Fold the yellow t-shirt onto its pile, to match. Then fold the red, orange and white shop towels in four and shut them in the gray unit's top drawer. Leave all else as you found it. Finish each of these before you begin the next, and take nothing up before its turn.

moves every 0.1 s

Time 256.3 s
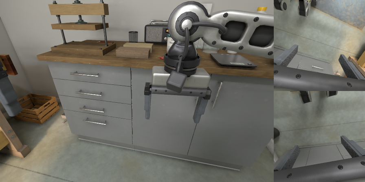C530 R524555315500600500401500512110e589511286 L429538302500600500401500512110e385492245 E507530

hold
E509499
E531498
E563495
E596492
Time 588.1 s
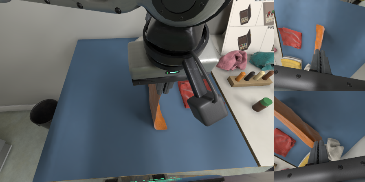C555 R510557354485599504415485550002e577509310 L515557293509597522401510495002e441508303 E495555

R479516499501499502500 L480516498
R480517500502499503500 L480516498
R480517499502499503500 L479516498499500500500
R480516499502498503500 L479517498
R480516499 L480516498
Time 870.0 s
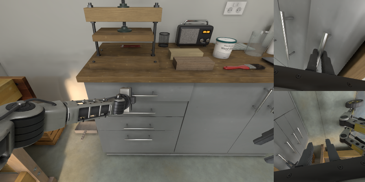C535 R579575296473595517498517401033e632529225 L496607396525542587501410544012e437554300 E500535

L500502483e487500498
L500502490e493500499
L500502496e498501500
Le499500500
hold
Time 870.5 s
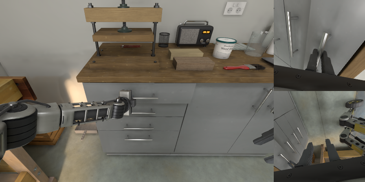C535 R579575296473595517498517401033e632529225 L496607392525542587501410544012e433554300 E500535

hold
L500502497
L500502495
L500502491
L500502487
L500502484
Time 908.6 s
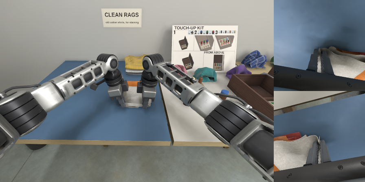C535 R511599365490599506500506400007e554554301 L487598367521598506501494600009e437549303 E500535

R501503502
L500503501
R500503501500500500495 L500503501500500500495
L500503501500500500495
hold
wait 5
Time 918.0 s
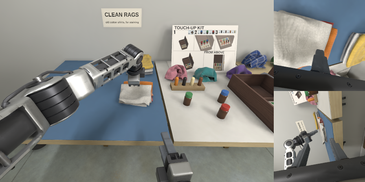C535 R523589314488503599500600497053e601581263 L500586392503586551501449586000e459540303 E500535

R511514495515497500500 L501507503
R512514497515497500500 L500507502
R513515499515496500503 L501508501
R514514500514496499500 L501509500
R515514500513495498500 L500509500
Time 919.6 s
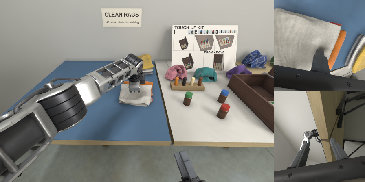C535 R537603312473458587500590544056e606579259 L501594393504586551501449586000e463543302 E500535

L500503500
L500504500
L500503500
hold
L500501500
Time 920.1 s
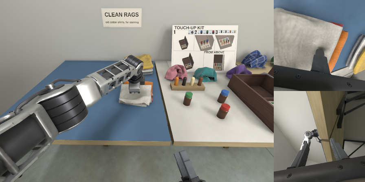C535 R537603312473458587500590544056e606579259 L501595393504586551501449586000e463544302 E500535

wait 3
L500501500
L500502500
hold
hold
L500502500
L500503500
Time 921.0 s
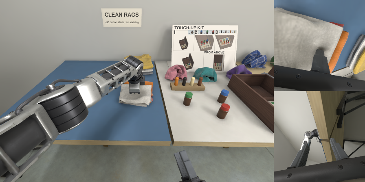C535 R537603312473458587500590544056e606579259 L501596393504586551501449586000e463544302 E500535

hold
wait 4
L500502499
L500502497
L500502494499500500500
L500502492
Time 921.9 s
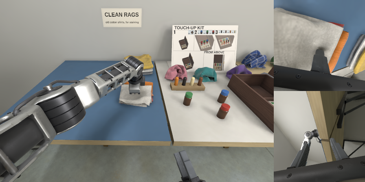C535 R537603312473458587500590544056e606579259 L501596392504586551501448586000e461545302 E500535

L499502490
L499503489498500500500
L499503489
L500502490
L499502493
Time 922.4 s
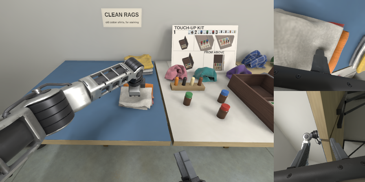C535 R537603312473458587500590544056e606579259 L501596387504586550501450586000e454547303 E500535

L499502495
hold
hold
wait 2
L500502499
L500502498e499498501
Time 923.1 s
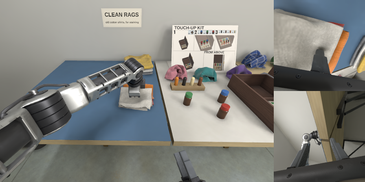C535 R537603312473458587500590544056e606579259 L501596385504586550501450586000e452548303 E500535

L500503496499499500500e498498501
L499502495
L499502493498500500500
L499503492
L500502490498500500500
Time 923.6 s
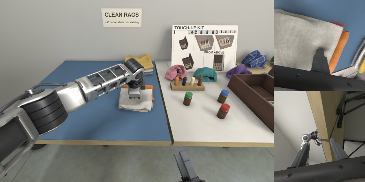C535 R537603312473458587500590544056e606579259 L501596383503587549501451587000e450547303 E500535

L500502488498500500500
L500503487497500500500
L499503486
L499502484497500500500
L500502483497500500500
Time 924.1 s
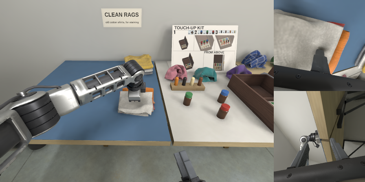C535 R537603312473458587500590544056e606579259 L501596376503589546501454589000e445549303 E500535

L500502482497500500500
L500503481497500500500
L499503480497500500500
L499502479497500500500
L499502479496500500500
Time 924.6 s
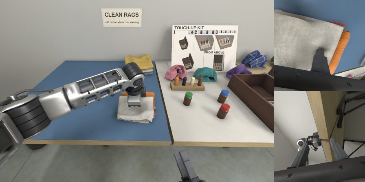C535 R537603312473458587500590544056e606579259 L501596366504590543501457590000e439551302 E500535

L500503479496500500500
L500503478496500500500
L499502477496500500500
L499502477496500500500e492500499
L499503478
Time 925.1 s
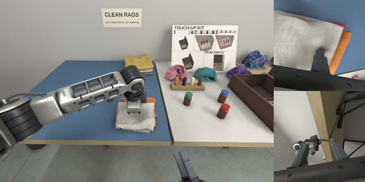C535 R537603312473458587500590544056e606579259 L501596355504593538501462593000e435552301 E500535

L500503478497500500500
L500503478496500500500
L500502478496500500500
L499502479496500501500
L499503479
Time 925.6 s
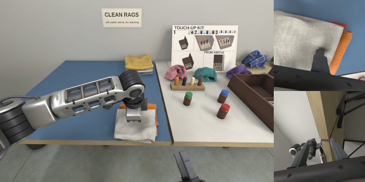C535 R537603312473458587500590544056e606579259 L501596344504594533501467594000e432553300 E500535

L500503480497500500500
L500502481496500500500
L499502482
L499503484497500500500
L499502485
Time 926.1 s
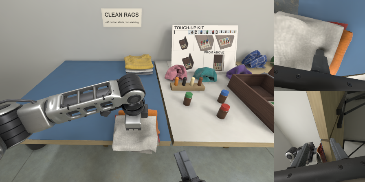C535 R537603312473458587500590544056e606579259 L500597335504596529501471596000e430555299 E500535

L500502486498500500500
L500503487498499500500
L500502489498500501500
L499502490498500501500
L500502492498500500500
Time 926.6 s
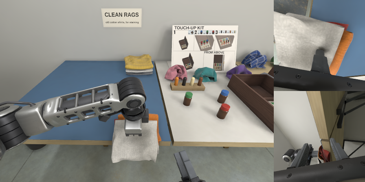C535 R537603312473458587500590544056e606579259 L501597329503596527501473596000e429556299 E500535

L499502494
L499502496
L500502497
L500502498
L500502498499500500500
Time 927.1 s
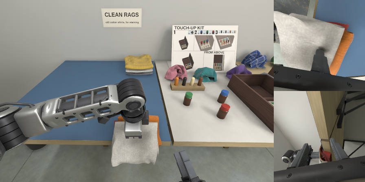C535 R537603312473458587500590544056e606579259 L501597328504596526501474596000e429556299 E500535

L499502499
hold
hold
hold
hold
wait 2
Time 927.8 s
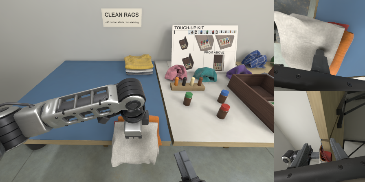C535 R537603312473458587500590544056e606579259 L501597327504597526500474597000e429556298 E500535

R500501500502500500503
R500501500503500500509 L500502499498500501500
R499501500506501500500 L500503499497500501500
R499501500509501500505 L499502499496500500500
R498501499511501501500 L499502499495500500500
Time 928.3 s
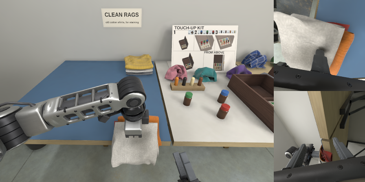C535 R537604312474449582500585553070e603581259 L500597327504598522501478598000e430556299 E500535

R498502500512501501506 L500503499494500500500
R497502500512501501500 L500502498494500500500
R496502500511501500505 L499502498495500500500
R496502500511501500500 L500503498495500500500
R496502500512501500504e484512498 L500503498494500500500
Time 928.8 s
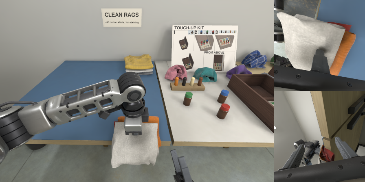C535 R535605312476432569501571570085e595587261 L501597327504599512500488599000e431556299 E500535

R495502501512500500500e483514494 L500502498494500500500
R494502501511500500503e482513495 L500502498494500500500
R493501501511500500500e480512497 L500503498494500500500
R492502501510500500500e479511497 L499503498494500500500
R494502501507500500500e483508498
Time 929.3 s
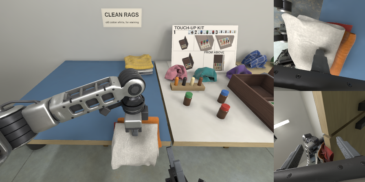C535 R532606313476419554501556583088e585594259 L500597326504600502500498600000e432556299 E500535

R496501501505500500500e489505499 L500502498497500501500
hold
R499500500
hold
hold
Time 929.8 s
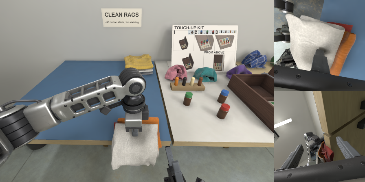C535 R531606313476418551501553585088e582595259 L501597326503600501500499600000e433556299 E500535

hold
hold
hold
hold
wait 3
R496501501
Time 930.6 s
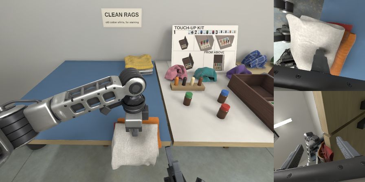C535 R531606313476418552501553585088e582595259 L501597326503600501500499600000e433556299 E500535

R491501501
R487500501
R487501501
R488501501
R489501501
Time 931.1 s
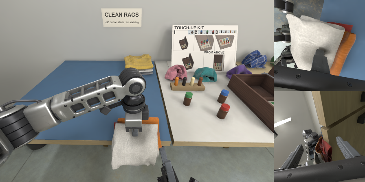C535 R525606313476418551501553585088e577596259 L501597326503600501500499600000e433556299 E500535

hold
hold
R500500500
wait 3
R499500500
R498500500
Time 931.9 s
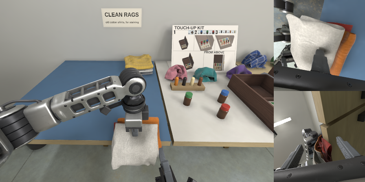C535 R523606313476418552501553585088e576597260 L501597326503600501500499600000e433556299 E500535

R495500500
R493500501
R491500501
R489499500
R488498500
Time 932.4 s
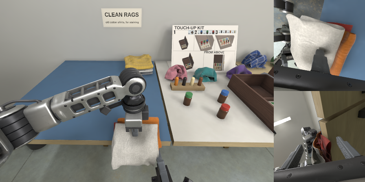C535 R519606313476418552501553585088e573597260 L501597326503600501500499600000e433556299 E500535

R487498500
R486498500
R486497499
R487497498
R489496497500500500492
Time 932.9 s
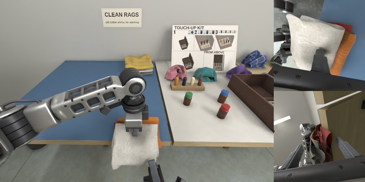C535 R512605313476418552501553585088e569598260 L501597326503600501500499600000e433556299 E500535

R493496493
R496496489500500500489
R499495492499500500500
R500492497497500500496
R500491501496500500500
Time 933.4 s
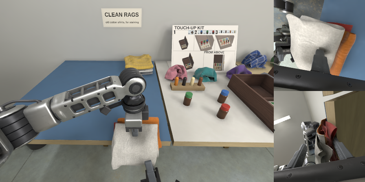C535 R510602310476419553501555584069e572598259 L501597326503600501500499600000e433556299 E500535

R500491502496500500500
R500492503496500500500
R501494503495500500496
R500495502495500500500
R500496502495500500500
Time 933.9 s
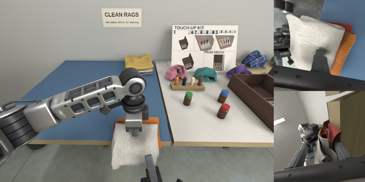C535 R510598311476424560501561579065e578597259 L501597326503600501500499600000e433556299 E500535

R500497502495500500500
R500498502495500500500
R500499501496500500500
R500499502497500500497
hold
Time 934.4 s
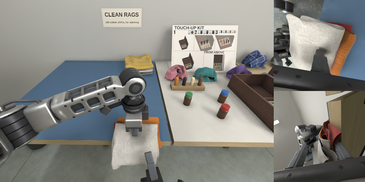C535 R510597312476429566501568574062e581596257 L501597326503600501500499600000e433556299 E500535

R500500501499500500500
hold
hold
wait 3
R500499500499500500500
R500499501497500500497
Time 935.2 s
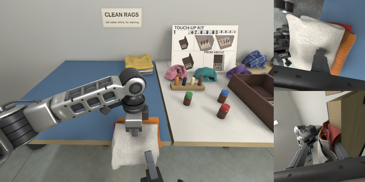C535 R510596312476430567501569572062e581596257 L501597326503600501500499600000e433556299 E500535

R500498503493500500500
R501498504490500500497
R500497504489500500500
R500497504488500500497
R500497504488500500500
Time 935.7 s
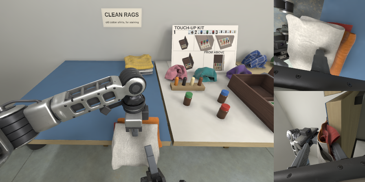C535 R510595314476444579501582558053e586595255 L501597326503600501500499600000e433556299 E500535

R500498504487500500500
R500498505487500500500
R500499505488500500495
R500499505488500500500
R500499504487500500497
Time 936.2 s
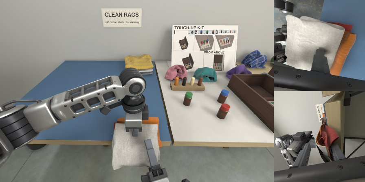C535 R510594316476464590501593537045e590594252 L501597326503600501500499600000e433556299 E500535

R500500504487500500500e507497500
R500500504488500500497
R500500504488500500500
R500500504489500500500
R500500503493500500500
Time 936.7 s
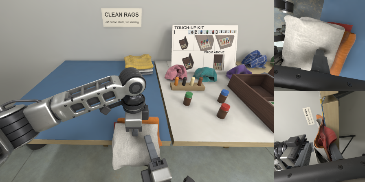C535 R510594318476484596501599517043e593592252 L501597326503600501500499600000e433556300 E500535

R500500502496500500491
R500502501
R500504501499500500492
R500505501
R500504501500500500490
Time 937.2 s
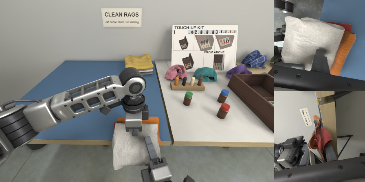C535 R510596319476487596501599513017e593592252 L501597326503600501500499600000e433556300 E500535

R500504501500500500490
R500504501500500501492
R500505500
R500504500501500500494
R500503501501500500494
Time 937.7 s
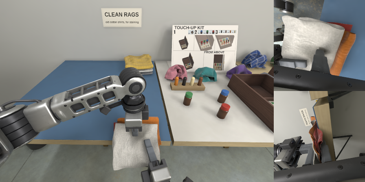C535 R510598319476487596500599514010e593593251 L501597326503600501500499600000e433556300 E500535

R500501501500500500495
R500500500500500500495
R500500500500500500495
hold
hold
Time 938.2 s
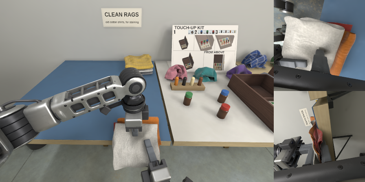C535 R510598319476487596500599514010e593593251 L501597326503600501500499600000e433556299 E500535

hold
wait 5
L499501500
L499498500
L499493500500501499500
L499488499
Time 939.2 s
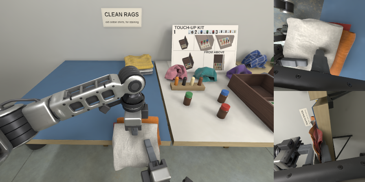C535 R510598319476487596500599514010e593593251 L500595325504600501501499600000e433555300 E500535

L498484499500500499500e496490502
L497482500501500499500e494485503
L494485500e491487502
R500501500 L490489498502500499510
L483493495503500499508
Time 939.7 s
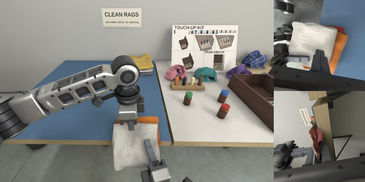C535 R510598319476487596500599514010e592593251 L497588325506600503501497600010e429550300 E500535

L476495493505500499510
L475498491504500499500
L477500491503500499503
L478500491503500500500
L477500491504500500506
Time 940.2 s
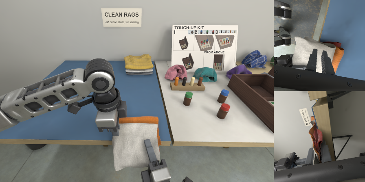C535 R510598319476486596500599514010e593593251 L484587320507599511501489599019e415551295 E500535

L473504488507500500500
L470510485509500500503
L474515485509500500500
L481518488507500500503
L485519490506500500500
